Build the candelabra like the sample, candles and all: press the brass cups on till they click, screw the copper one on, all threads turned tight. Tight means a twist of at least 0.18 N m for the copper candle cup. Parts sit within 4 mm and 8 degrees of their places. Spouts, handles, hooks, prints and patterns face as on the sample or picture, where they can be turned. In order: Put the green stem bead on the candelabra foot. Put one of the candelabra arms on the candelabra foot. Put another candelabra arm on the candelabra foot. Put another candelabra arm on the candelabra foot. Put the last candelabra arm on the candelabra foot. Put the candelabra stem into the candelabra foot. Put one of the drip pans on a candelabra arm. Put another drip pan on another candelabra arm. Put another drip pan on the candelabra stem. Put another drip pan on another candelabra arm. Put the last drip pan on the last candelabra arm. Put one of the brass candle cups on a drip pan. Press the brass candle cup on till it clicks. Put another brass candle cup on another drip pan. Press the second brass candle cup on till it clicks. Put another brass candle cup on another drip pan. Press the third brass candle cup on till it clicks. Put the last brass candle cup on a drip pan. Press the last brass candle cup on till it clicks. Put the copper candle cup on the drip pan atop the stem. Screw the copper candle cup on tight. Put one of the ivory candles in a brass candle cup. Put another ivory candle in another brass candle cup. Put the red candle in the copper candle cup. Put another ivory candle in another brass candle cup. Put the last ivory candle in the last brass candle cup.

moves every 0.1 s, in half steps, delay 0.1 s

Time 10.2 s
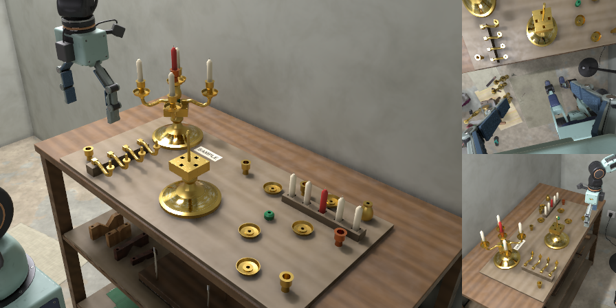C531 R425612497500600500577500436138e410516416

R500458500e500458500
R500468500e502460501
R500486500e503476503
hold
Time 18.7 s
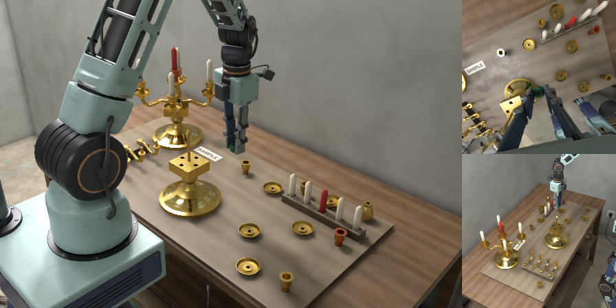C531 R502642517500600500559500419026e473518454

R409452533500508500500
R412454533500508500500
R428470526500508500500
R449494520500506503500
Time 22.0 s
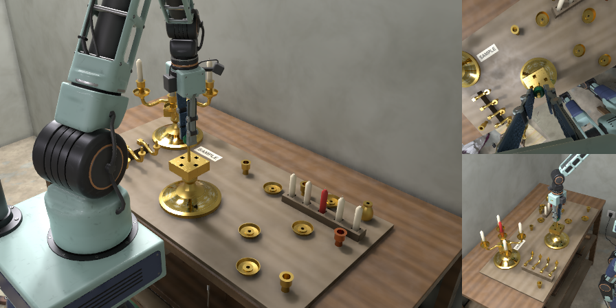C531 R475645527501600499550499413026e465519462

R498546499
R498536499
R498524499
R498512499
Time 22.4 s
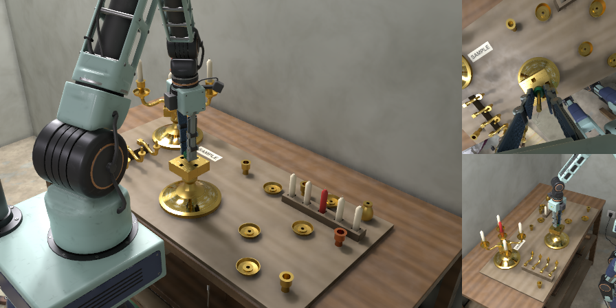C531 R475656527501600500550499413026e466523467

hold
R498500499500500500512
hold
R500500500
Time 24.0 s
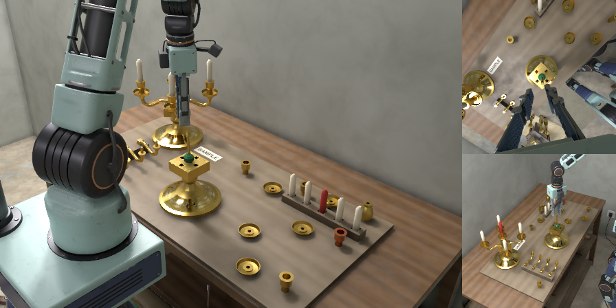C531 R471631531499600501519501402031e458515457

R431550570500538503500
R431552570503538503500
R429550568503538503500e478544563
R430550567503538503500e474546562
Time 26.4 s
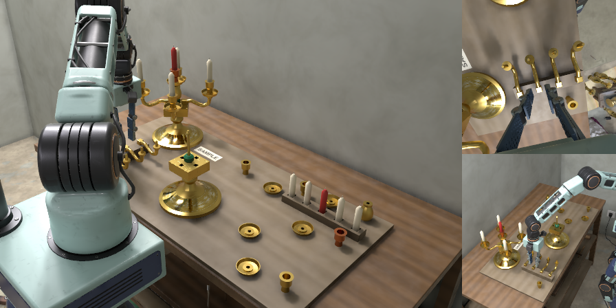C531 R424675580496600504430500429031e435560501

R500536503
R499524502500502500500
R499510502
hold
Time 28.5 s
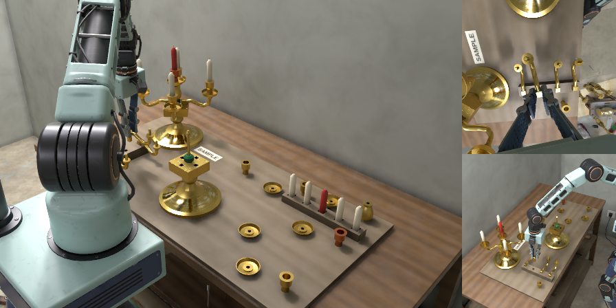C531 R430664575496600505446502416015e439550496

R561458449497462497500e545448462
R560458451498462496500
R560458451500460497500
R563458451498462499500
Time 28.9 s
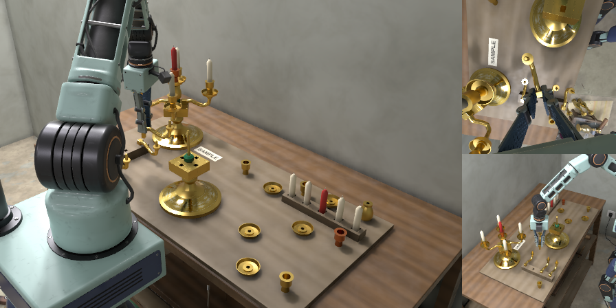C531 R443655564497600504472503404015e449538488

R560458451497462497500
R560460451497462497500
R560460451498462496500
R563458451498460499500
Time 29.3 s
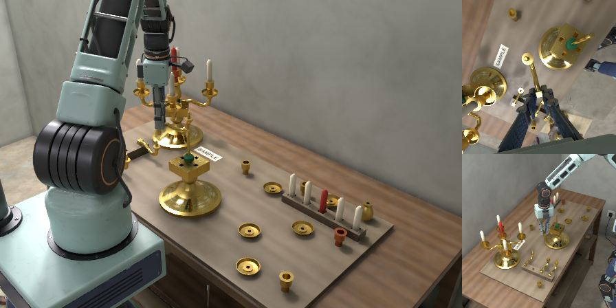C531 R456646553497600503501503400015e457529478

R563458451498460499500
R560458451498462499500
R558460452497462497500
R554468454497464497500
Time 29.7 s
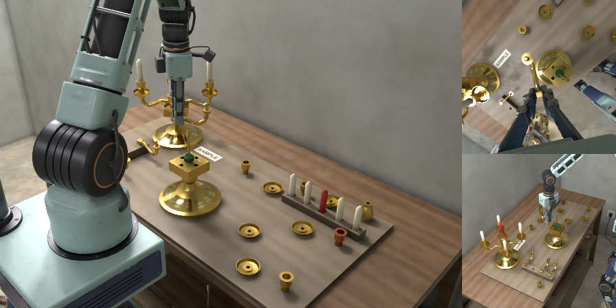C531 R469637542498600502530502405015e463522466

R550486459498468499500
R533522473500468497500
R517556486498468499500
R507572495498468499500
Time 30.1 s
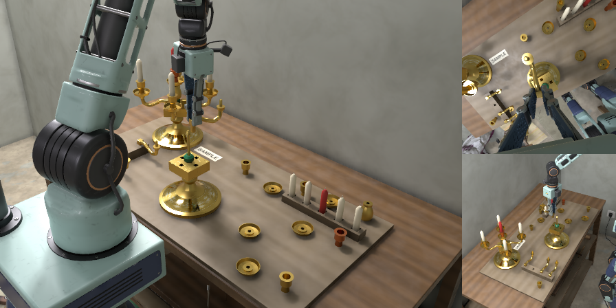C531 R479635533499600501553501416015e467519460

R503566500498470499500
R500546500500480497500e519520518
R500524500501492498500e512510508
hold
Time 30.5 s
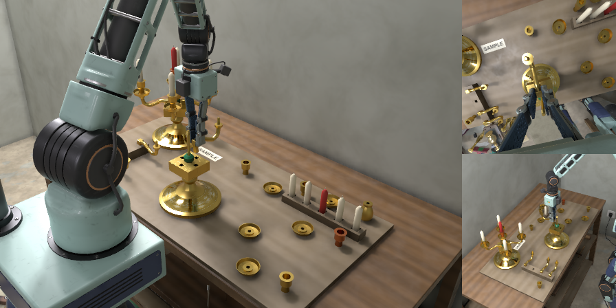C531 R480649533500600499570500428015e472524466

R500502500
hold
hold
hold
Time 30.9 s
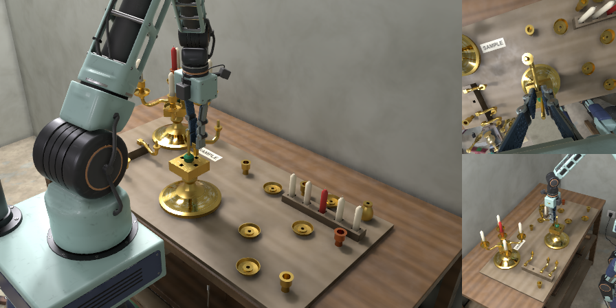C531 R480650533500600500570500429015e472525466

R500504500500498500500
R500512500500498503500
R500516500
R500516500
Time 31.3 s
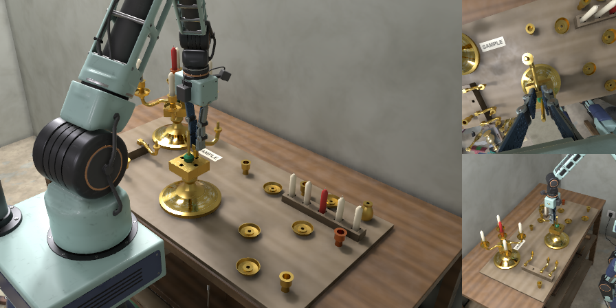C531 R480652533498600500571501429015e473525467

hold
R498504499
hold
hold
R498512499
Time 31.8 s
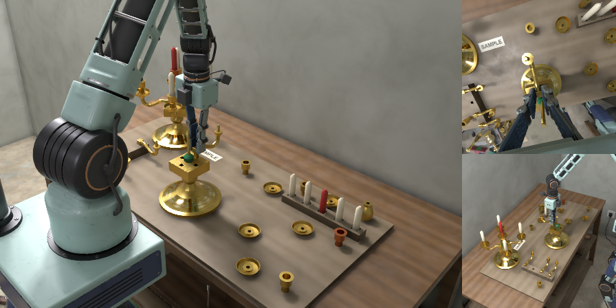C531 R480654533499600500571501429015e473526467

R498522499
R498522499
R498514499
R498506499
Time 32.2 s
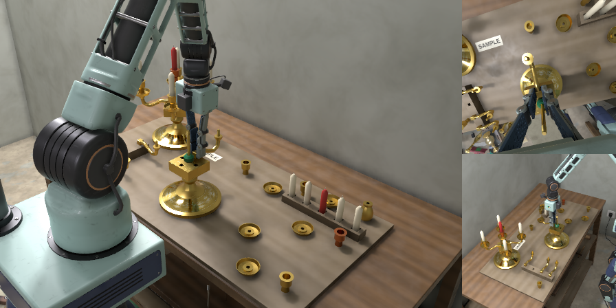C531 R480658533499600500571501429015e474528469

R498502499500500500511
hold
hold
hold
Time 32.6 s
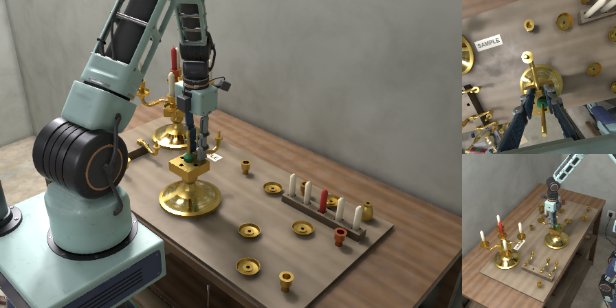C531 R480658533499600500571501429026e474528469

R500498500
R500486500
R500474500500498500505
R498464506500492500500
R491466511500486500500
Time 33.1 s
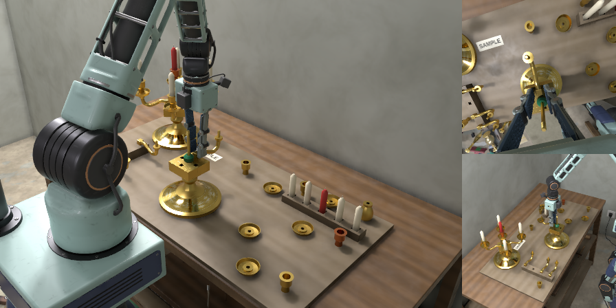C531 R480655533499600500571501430027e474527468

R477476528500476500500
R464490543502468501500
R455498553502464501500
R454500555502464501500
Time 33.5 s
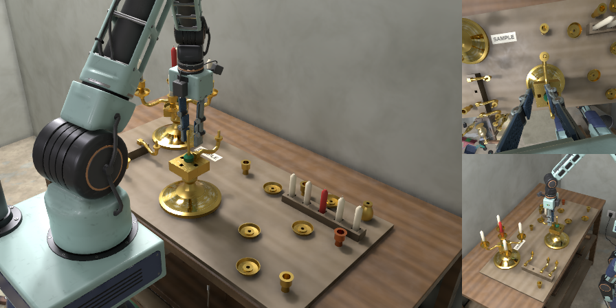C531 R475650538498600500582502443031e473527469

R451500555503464500500
R454500555503464500500
R454500555503464500500
R455500553503464500500
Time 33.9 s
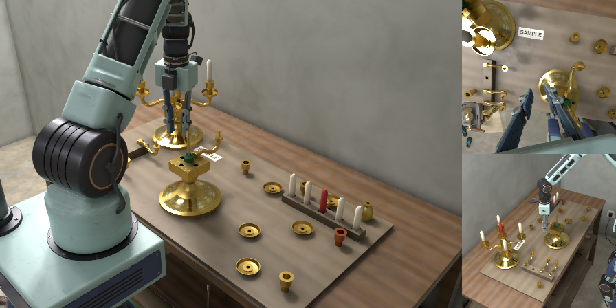C531 R465650550498600501594502467031e471532476

R452500554503464500500
R454500555503462500500
R454502555504462501500
R454502555504464501500e489540535
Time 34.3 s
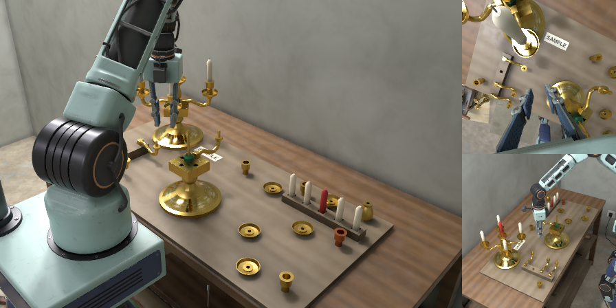C531 R456650562498600501600502494031e468540484

R454500555503464500500e486544535
R452500557504464498500
R454504555504464498500
R453510552503464500500
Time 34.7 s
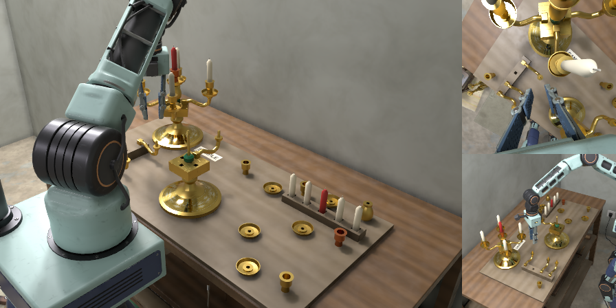C531 R446650574497600503598502522031e465549493

R457524550503464500500
R461536546506464500500
R469550537506464500500
R478558526504464498500
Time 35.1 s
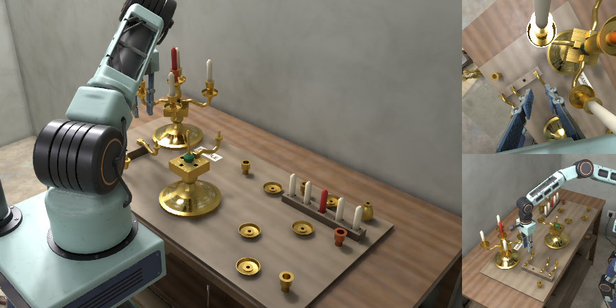C531 R437654585497600504588501548031e458562501

R487562515504466498500
R494558508503470500500
R499540502503482500500
R502522501503492500500
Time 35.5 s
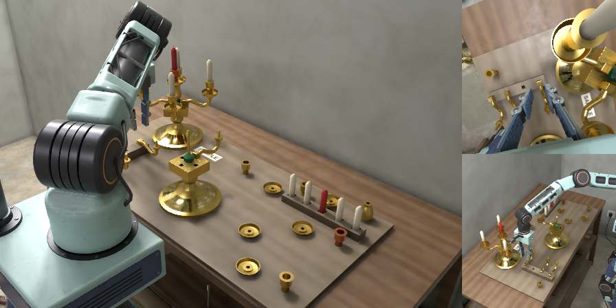C531 R433667589496600504573500568031e455572504

R501508498
R500502500
hold
hold
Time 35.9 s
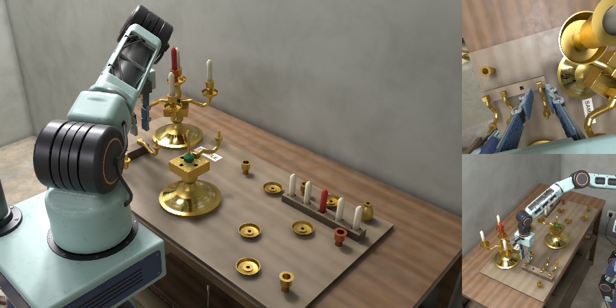C531 R434670589496600505571499571031e455573505

hold
R500514500
R500530503499500502500
R500542503
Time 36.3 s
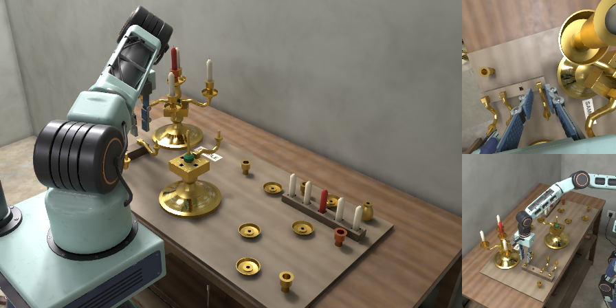C531 R434672589496600505571499571031e455574505

R500546503
R499536502
R499524502
hold
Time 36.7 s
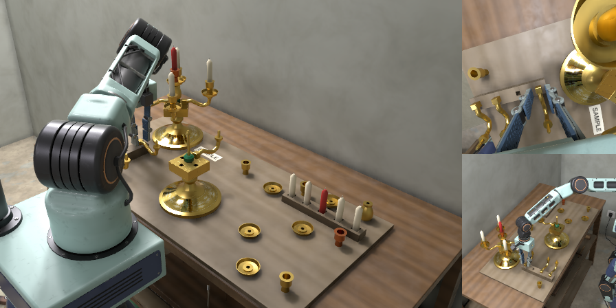C531 R433680590495600505571500571031e454580506

hold
hold
R500500500
R500500500500500500475
hold
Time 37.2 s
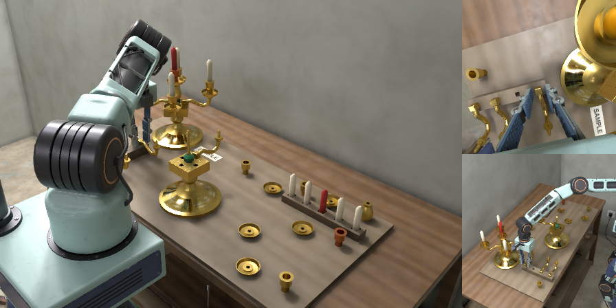C531 R433681590496600505571500571031e454581506

hold
hold
hold
hold
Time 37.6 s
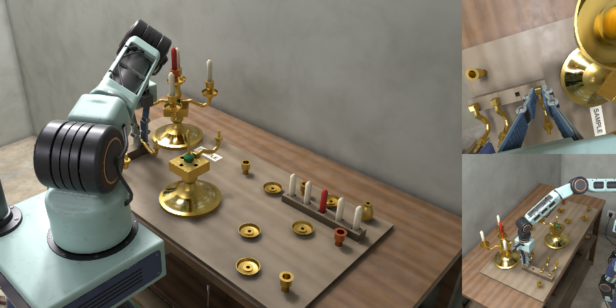C531 R433681590496600505571500571015e454581506

hold
hold
R500492500
R501476498
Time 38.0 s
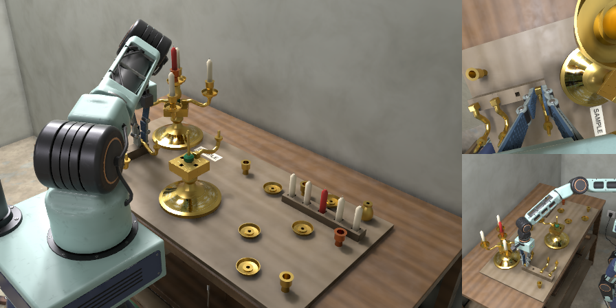C531 R433681590495600505571500571015e454581506

R501460498500502500500
R503456497500504500500
R506452490497512500500
R515442473497526500500e525444482
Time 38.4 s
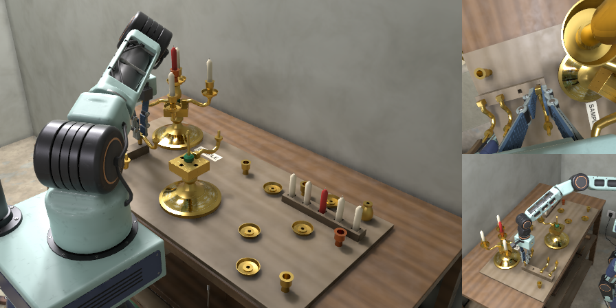C531 R434674590495600505572500570015e455576505

R526438454497534500500
R536442439497536500500
R540448431496538502500
R539452429494538500500
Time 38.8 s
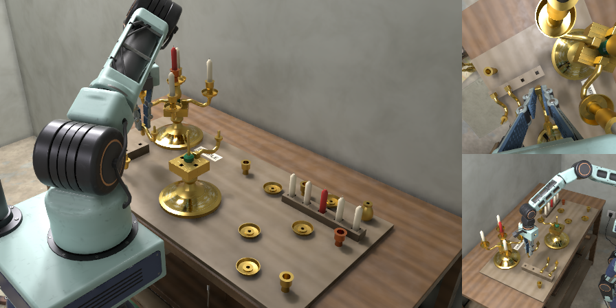C531 R438662581497600505585500552015e462560499

R539452429494538500500
R539452429494538500500
R541452430494538500500
R541452430494540500500
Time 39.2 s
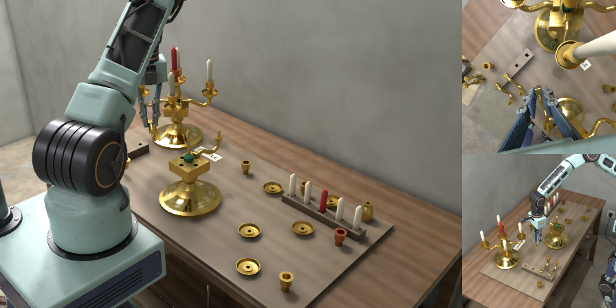C531 R447652565497600504597502525015e467542487

R538452430496538499500
R539452429496538499500
R538452430497538500500
R541450430497540500500
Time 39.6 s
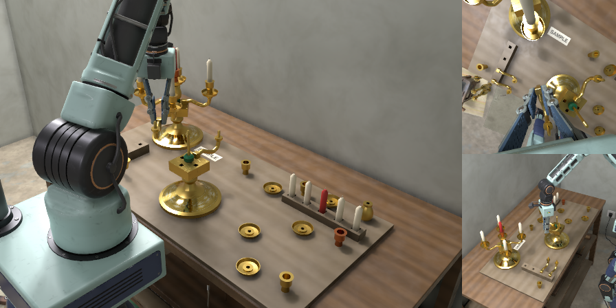C531 R455642550498600503600502496015e468528473

R541452430496538499500
R541454430494538500500
R540468431494536500500
R537490434497534500500
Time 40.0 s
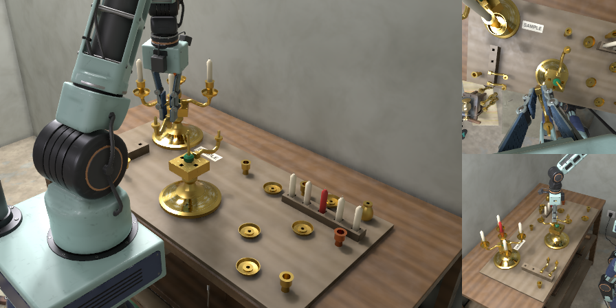C531 R463632534499600502595502467015e465517458

R527524449498534499500e501490477
R519560469496536499500
R509580486496536499500
R501578496498532499500
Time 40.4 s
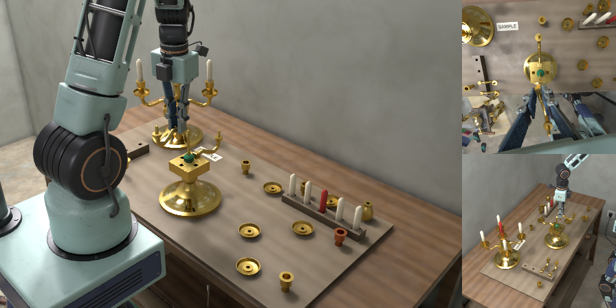C531 R469636523499600500582501443015e465514452

R498558499498524499500
R500534500500512500500
R500516500
R498504499
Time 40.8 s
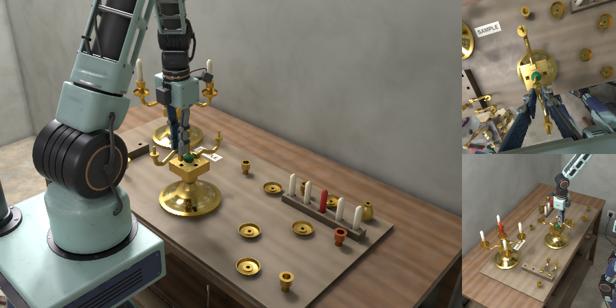C531 R470649522500600499571500430015e467519460

R500500500500500500500
hold
hold
hold
